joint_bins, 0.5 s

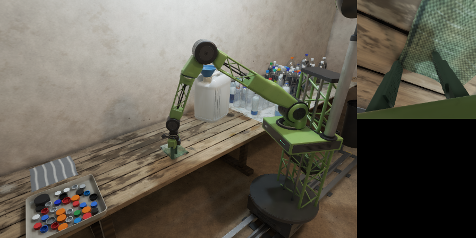R joints 2 52 109 8 18 13, 830 -15 707, 2 4 -100, -39 -92 -5, 55. Torso joints 605. Base. Camera 910 1210 1569, -9 -90 -43, -99 11 -4

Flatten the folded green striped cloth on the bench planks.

124 129 125 94 133 164 137 128 128 128 128
